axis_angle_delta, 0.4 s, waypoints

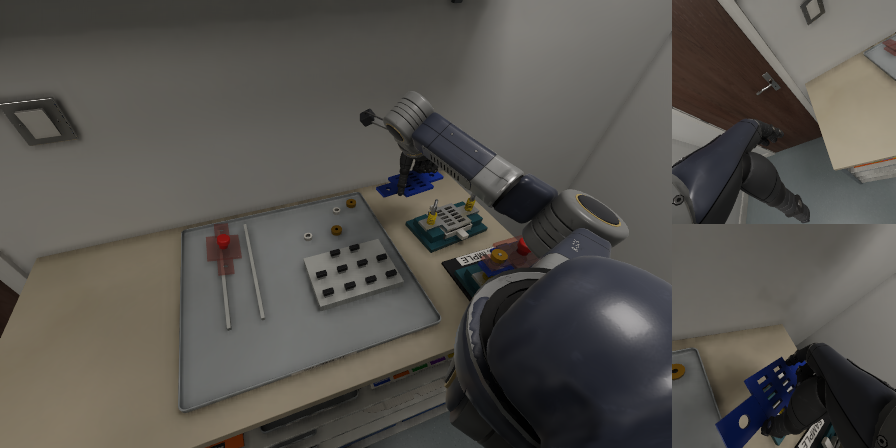R 505 -547 159, 1 -1 -100, 32 -95 1, 59, tips 15 -2 125, 16 99 126, 6 45 63, -10 42 56, -22 41 51. L 368 451 347, 0 0 -100, -100 0 0, 96, tips 15 12 123, 21 -106 124, 4 -106 125, -13 -107 122, -28 -104 102. Base. Head -34 44. Camera 101 -47 606, 59 -41 -70, -57 -83 0

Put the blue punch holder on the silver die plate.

right position: -6.1 -7.6 0.7; rotation: 0.05 0.02 1.00 1.2; gripper: 4.4; thumb: 0.2 2.2 0.1; index: 0.1 -2.2 0.2; middle: 0.0 0.0 0.0; ring: 0.0 0.0 0.0; little: 0.1 -0.1 0.1
left position: 0.0 0.0 0.0; rotation: 0.36 -0.93 0.05 0.1
base: 0.0 0.0 0.0
